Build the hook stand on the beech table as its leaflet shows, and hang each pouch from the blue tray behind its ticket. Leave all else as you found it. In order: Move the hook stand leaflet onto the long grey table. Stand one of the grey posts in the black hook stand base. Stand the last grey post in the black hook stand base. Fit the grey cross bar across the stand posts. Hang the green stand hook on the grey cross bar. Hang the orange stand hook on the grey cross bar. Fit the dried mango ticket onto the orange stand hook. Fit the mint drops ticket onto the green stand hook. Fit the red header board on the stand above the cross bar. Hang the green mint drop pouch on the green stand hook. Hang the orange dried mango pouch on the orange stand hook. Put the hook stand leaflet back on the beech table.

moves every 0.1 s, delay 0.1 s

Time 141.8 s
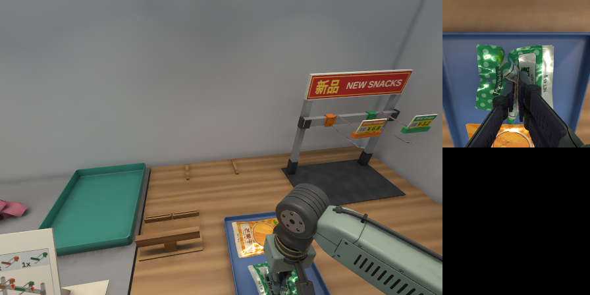C533 R533627306498600499401498487004e592569237 E509533

R500466500
R500465500
R502467502501499500500
R510470504503496499500
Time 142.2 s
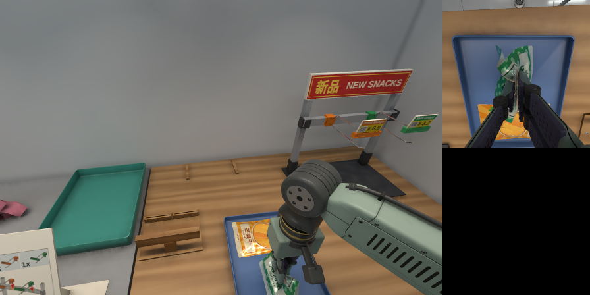C533 R533614306498600500401498487004e591564236 E509533

R519472508507492497500
R529476511512487496500e499510477
R536479513516483495500e499521470
R542482514518480493500e499532467
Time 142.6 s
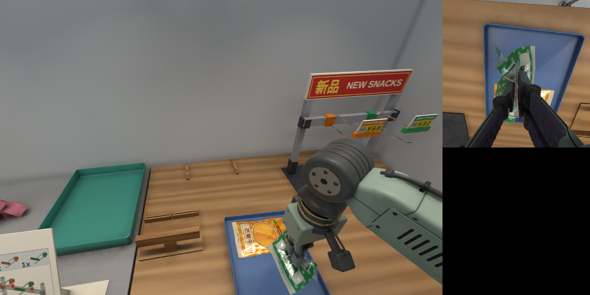C533 R542603310501599512404504473004e591564231 E509533

R544484515519479492500e497537470
R544486516518480491500e496537473
R546487516517481490500
R547487515517481489500
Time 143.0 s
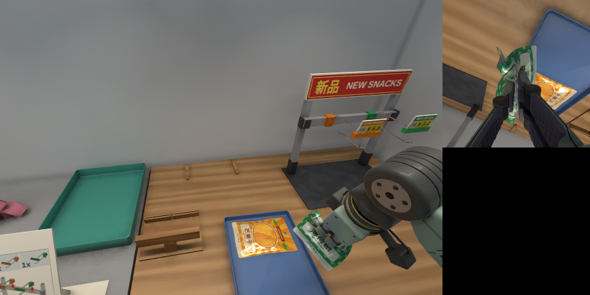C533 R560597316504592538417525450004e590578219 E509533

R547487515517481489500e493539484
R547487515517481489500e492535488
R549487516517482489500e493534494
R549487517517483489500e494532500
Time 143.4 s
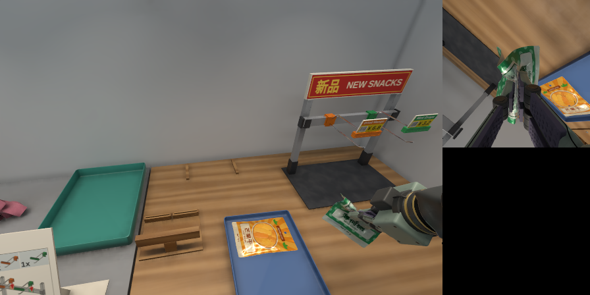C533 R580591322503580560438549439004e587593212 E509533

R550487517518483489500e495530505
R550486518518483489500e496527509
R549486518519484489500e498524515
R549486520519485489500e500521520
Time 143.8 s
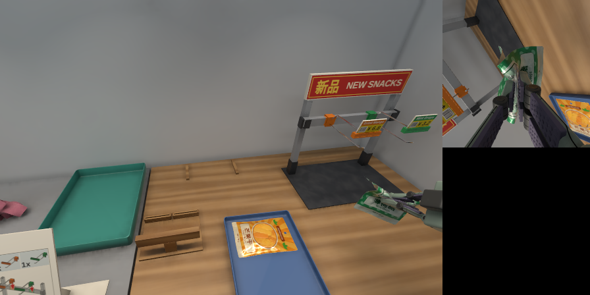C533 R601586329497563578462571441004e585605214 E509533

R548486520519487489500e502517524
R548485522521488489500e503513528
R546485523521489490500e503510531
R544485525522491489500e504507535
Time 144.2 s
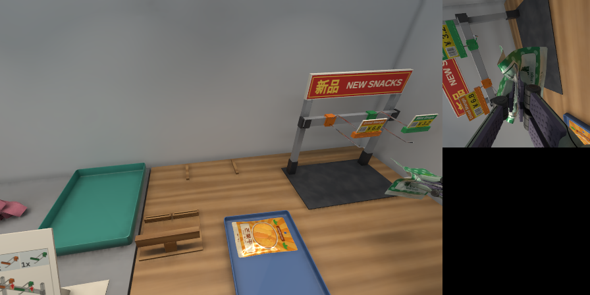C533 R621580337488540591484590459004e586612224 E509533

R542486527522493489500e503505538
R537488528520495491500e503501537
R530490528516498494500e503497534
R518494527511499496500e502496528
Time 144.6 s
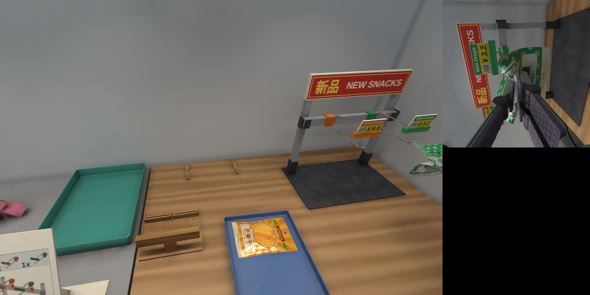C533 R638575348482515597499599485004e587612239 E509533

R506498525506500499500e500498520
R497503522
R494507519
R494510516
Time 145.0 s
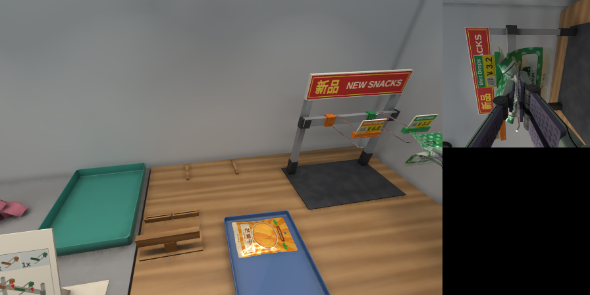C533 R640576358481508598501600492004e587612249 E509533

R496513513
R497515511
R498515508
R499509505
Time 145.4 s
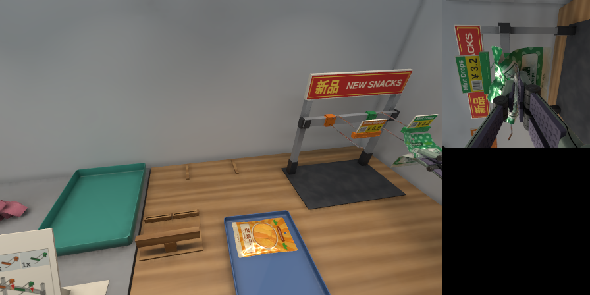C533 R638581363482508598501600492004e586615251 E509533

hold
hold
hold
R500501501
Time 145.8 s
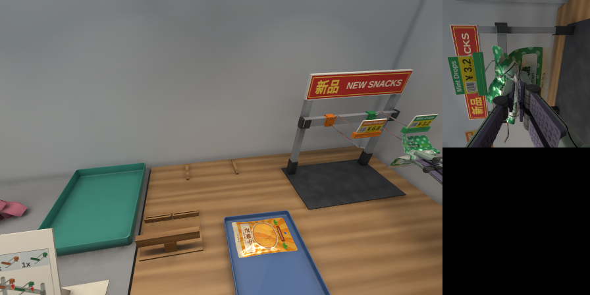C533 R638582364482508598501600492004e586616252 E509533

R499501502500501499500
R499502503
R499502503
hold
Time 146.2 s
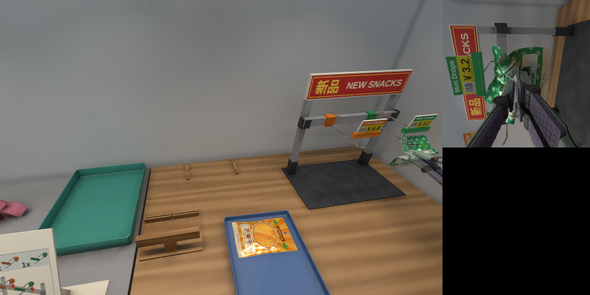C533 R638583364483508598502600492004e586616252 E509533

hold
hold
hold
hold
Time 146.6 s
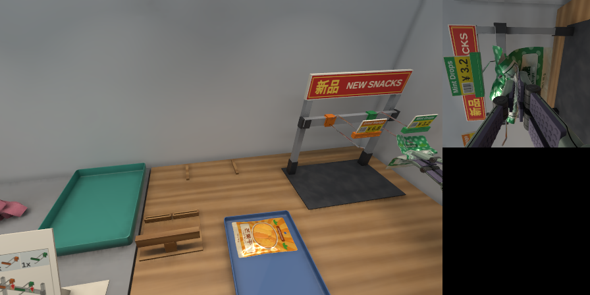C533 R638583365483508598502600492004e585617252 E509533

hold
hold
hold
R500502503
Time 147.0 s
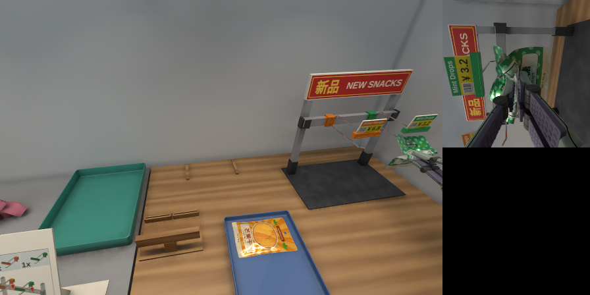C533 R638583365483508598502600492004e585617252 E509533

R499504507500499500500
R498504510
R498503510
R498502512e501497504
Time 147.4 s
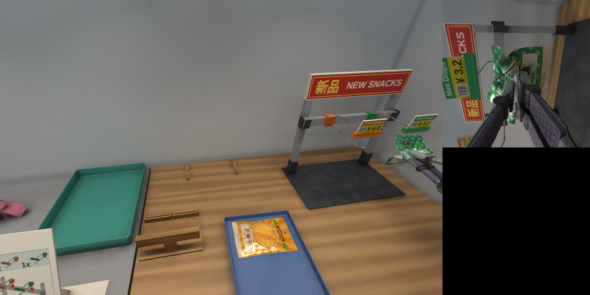C533 R637584368482508598502600492004e585616254 E509533

R498501514
R497500516
R497499516
R498499511
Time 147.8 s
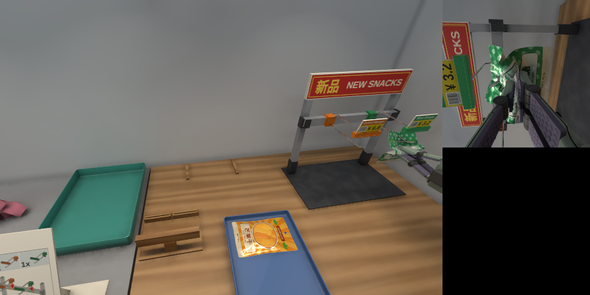C533 R636584374482508598502600492004e586614258 E509533

hold
hold
hold
hold
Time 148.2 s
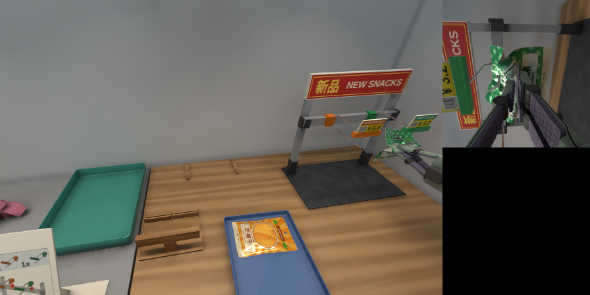C533 R636584376482508598502600492004e586614259 E509533

R500502500500500500530
R500504499
R500505499
R501504498
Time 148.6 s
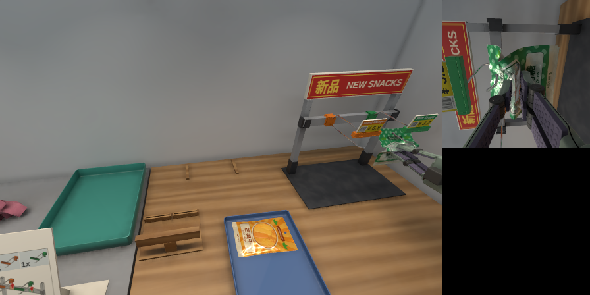C533 R636586375482508598502600492019e585615259 E509533

R501503498
R501503496
R502505489
R503505482
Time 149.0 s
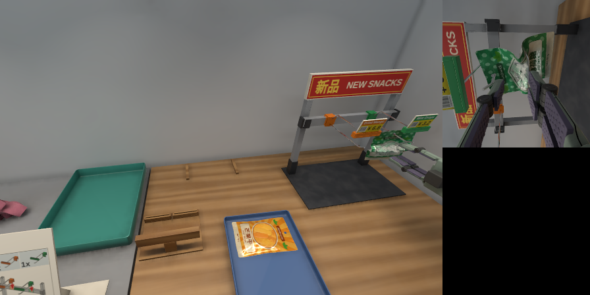C533 R636587373482508598502600492036e585616257 E509533

R504505479
R503505481
R502503488
Re501498494
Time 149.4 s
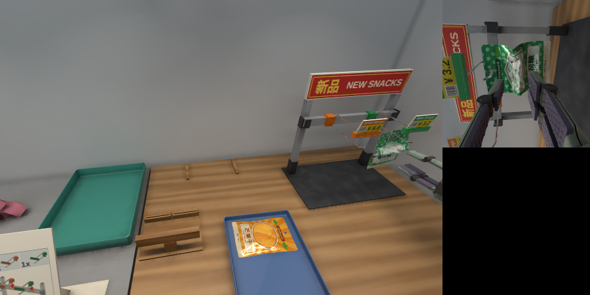C533 R638589366482508598502600492036e584619253 E509533

R500500500
hold
hold
hold
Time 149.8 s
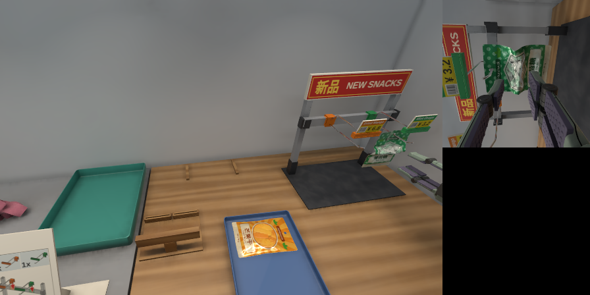C533 R638589366482508598502600492036e585619252 E509533

hold
hold
hold
hold
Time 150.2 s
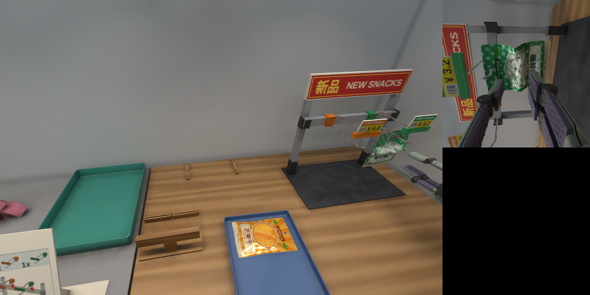C533 R638589366482508598502600492036e585619252 E509533

hold
hold
hold
hold
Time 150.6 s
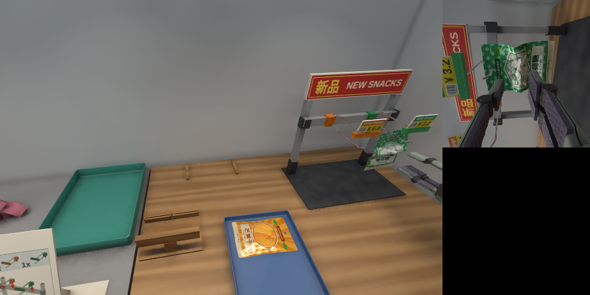C533 R638589366482508598502600492036e585619252 E509533

R502499489500500500532
R503498479
R501499474499500501500
R495502477496500502500
